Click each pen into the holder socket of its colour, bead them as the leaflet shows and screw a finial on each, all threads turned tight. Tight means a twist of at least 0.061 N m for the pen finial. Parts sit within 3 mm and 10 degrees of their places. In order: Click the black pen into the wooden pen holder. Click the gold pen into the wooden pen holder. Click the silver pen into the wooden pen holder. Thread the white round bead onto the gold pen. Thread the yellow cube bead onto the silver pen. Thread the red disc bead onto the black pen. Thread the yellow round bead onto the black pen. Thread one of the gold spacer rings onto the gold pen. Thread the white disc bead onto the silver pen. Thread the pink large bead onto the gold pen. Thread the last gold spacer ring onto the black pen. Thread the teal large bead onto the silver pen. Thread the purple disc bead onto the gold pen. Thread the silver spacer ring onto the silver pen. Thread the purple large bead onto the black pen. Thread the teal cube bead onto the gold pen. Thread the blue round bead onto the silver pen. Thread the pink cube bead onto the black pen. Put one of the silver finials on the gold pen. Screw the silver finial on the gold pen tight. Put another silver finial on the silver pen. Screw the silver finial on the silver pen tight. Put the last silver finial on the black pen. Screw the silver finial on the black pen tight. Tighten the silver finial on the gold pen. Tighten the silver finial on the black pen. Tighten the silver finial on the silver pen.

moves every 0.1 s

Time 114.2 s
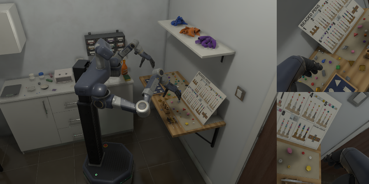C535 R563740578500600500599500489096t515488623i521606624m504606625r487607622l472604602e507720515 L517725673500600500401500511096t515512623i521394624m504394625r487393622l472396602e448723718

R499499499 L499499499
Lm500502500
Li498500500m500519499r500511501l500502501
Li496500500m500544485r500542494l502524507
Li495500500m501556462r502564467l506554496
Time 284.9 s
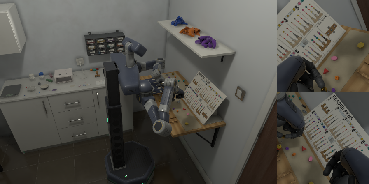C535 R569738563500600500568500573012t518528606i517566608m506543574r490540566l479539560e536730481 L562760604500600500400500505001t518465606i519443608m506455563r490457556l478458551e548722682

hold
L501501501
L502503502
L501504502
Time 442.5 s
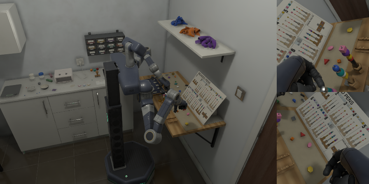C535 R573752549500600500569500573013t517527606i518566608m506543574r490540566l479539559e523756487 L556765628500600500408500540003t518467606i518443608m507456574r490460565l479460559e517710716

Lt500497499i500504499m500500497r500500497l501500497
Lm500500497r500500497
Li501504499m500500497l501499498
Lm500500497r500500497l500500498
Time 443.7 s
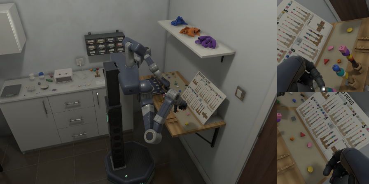C535 R573752549500600500569500573013t517527606i518566608m506543574r490540566l479539559e523756487 L556765628500600500408500540001t518466606i519443608m507456565r490459558l478459553e517710716

hold
Li500501499m500500501r500500501l500500501
Lt500501500i500496500m500500502r500501502l500500502
Lt500502500i500495500m500500503r500501503
Lt501502500m500500503r500500503l501501502
Lt502502500i499498500m500500503l501501502
Lr500500502
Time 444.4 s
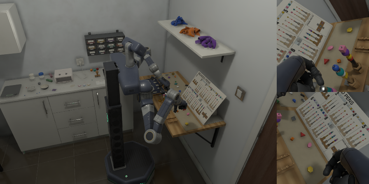C535 R573752549500600500569500573013t517527606i518566608m506543574r490540566l479539559e523756487 L556765628500600500408500540006t518468606i519438608m507456569r490459562l479460555e517710716

Lt502500500i499501500m500500502l500500502
Lt501498500i500503500r500500502
Lt500496499i501506499
Lt499493498i501508498m500500501
Li501507498
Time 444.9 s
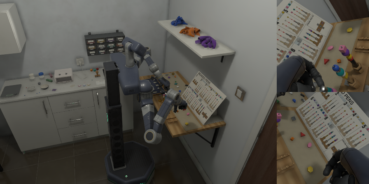C535 R573752549500600500569500573013t517527606i518566608m506543574r490540566l479539559e523756487 L556765628500600500408500540002t520466606i518442608m507456571r490459564l478460557e517710716

Lt498495499
Lm500500501
Lt497495498i502505498r500500501l500500501
Lt496495498i503506498
Li504506498
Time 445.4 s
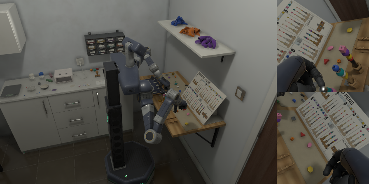C535 R573752549500600500569500573013t517527606i518566608m506543574r490540566l479539559e523756487 L556765628500600500408500540000t517465606i520442609m507456572r490459565l478460558e517710716

Lt496494498i503507498
hold
Lt498493498i500507497
Lt500495499i500505498
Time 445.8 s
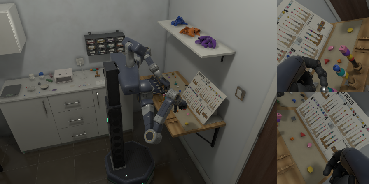C535 R573752549500600500569500573013t517527606i518566608m506543574r490540566l479539559e523756487 L556765628500600500408500539000t512463606i525444609m507456572r490459565l478460558e517710716

Lt498499499i501502498
Lt496502499i502498499
Lt496503500i502497500
Lt500503500i500496500
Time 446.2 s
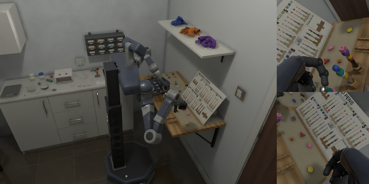C535 R573752549500600500569500573013t517527606i518566608m506543574r490540566l479539559e523756487 L556765628500600500408500540000t508464606i527443608m507456572r490459565l478460558e517710716

Lt505503500i496496500
Lt509503500i493496500
Lt509503500i493497500
Lt499500500i500499500
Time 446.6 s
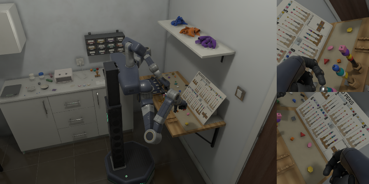C535 R573752549500600500569500573013t517527606i518566608m506543574r490540566l479539559e523756487 L556765628500600500408500540005t516467606i521439608m507456572r490459565l478460558e517710716

Lt501502501i497498500m499500502r500500501l500501501
Lt501502501r500501501
hold
Lm500500501
